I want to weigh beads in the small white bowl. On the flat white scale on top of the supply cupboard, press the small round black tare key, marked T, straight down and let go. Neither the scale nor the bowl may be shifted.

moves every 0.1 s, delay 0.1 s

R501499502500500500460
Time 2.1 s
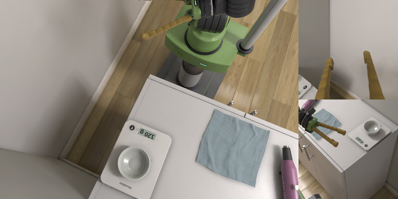C571 R493633357404527500490465593096e590613499

R501504498500499498460
R500512491500498495460
R499521483500497492460
R498529476501495489460
R498535472501494486460
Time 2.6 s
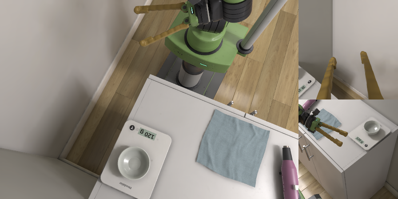C571 R492643350408538496481465592069e591609493

R498537469501494485460
R498538468501494485460
R497538468500494484460
R498538468500493484460
R498537468501493484467
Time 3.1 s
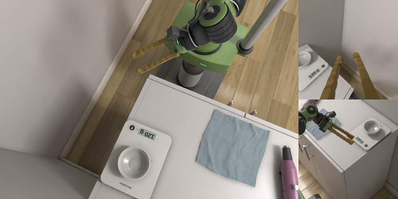C571 R490665332423562487462472588024e591599475

R498537469501494484500
R498538468500494484500
R498538469500493484500
R498538470501493484500
R498539471501494485500
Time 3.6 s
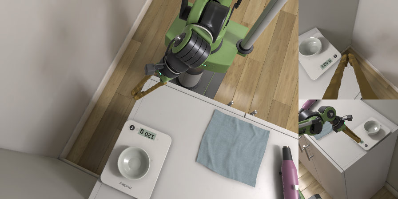C571 R488687314446582481445484582000e586592451

R499540471501494485500
R499537475500494485500
R499533479500495487500
R500526484501496490500
R500518489501497493500
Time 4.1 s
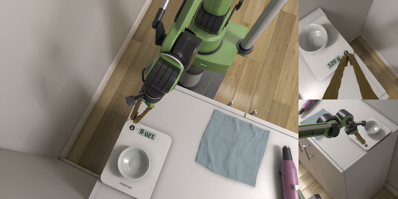C571 R487707300470593478435497576000e574589428

R500509495500498495500
R501502499
hold
hold
hold
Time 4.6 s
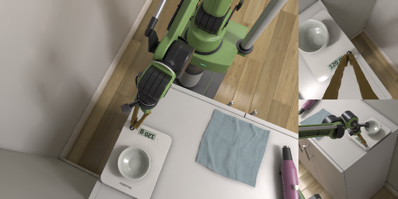C571 R487710298475594477434500575000e572589425

hold
hold
R501497503
hold
hold
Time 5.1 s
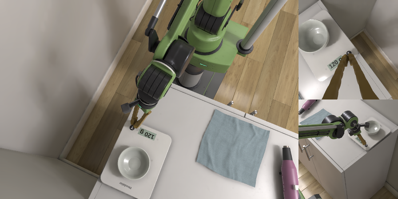C571 R487709299475594478434500575000e573589425

hold
hold
R499499500
R497500498
R496501497
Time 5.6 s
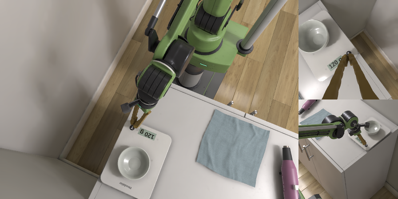C571 R486710298475594478434500575000e572589425

R496500498
R496500498
R496501498
R496501498
R497501499
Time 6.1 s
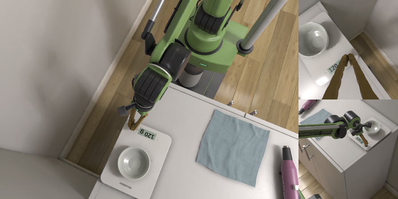C571 R484711296475594478434500575000e570589422

R497502499
R497503499
R498503499
R499503500
R500504500
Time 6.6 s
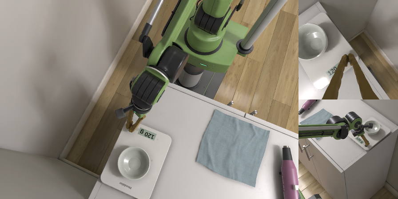C571 R482713295475594478434500575000e569590419

R501504501
R501504501
R501504501
R500504501
R500503501
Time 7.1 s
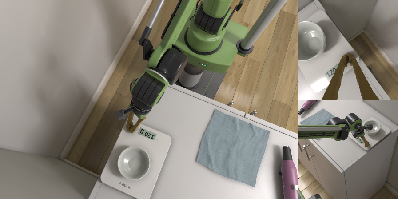C571 R483716295474594477434500575000e568590418

R500504501
R500504501
R500506501
R500508501
R500500500
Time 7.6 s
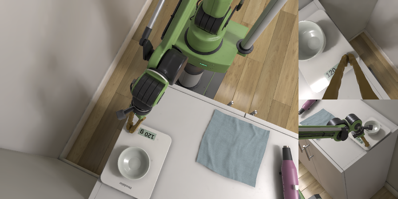C571 R483716295474594477434500575000e568590417

R500500501
hold
hold
hold
hold
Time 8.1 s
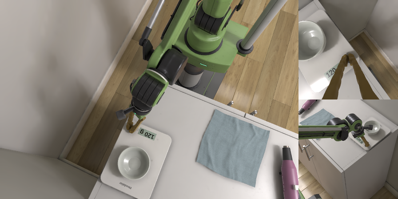C571 R483716295475594477434500575000e568590418

R500495501
R501488502500500500540
R501480502500500500540
R503473503500500500540
R504469504500500500540
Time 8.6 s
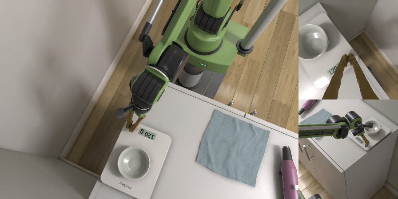C571 R483708296475594478434500575007e570589422

R506468506499500501540
R507470507499500501540
R508474508500500500540
R507480506500500500540
R505486505500500500540
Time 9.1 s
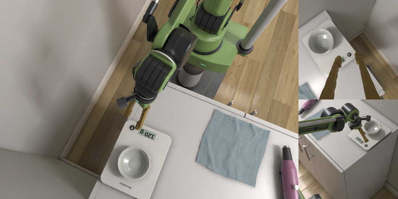C571 R486694299474594478434500575052e576589431

R503491504500500500540
R502495502500500500536
R501497501
hold
hold
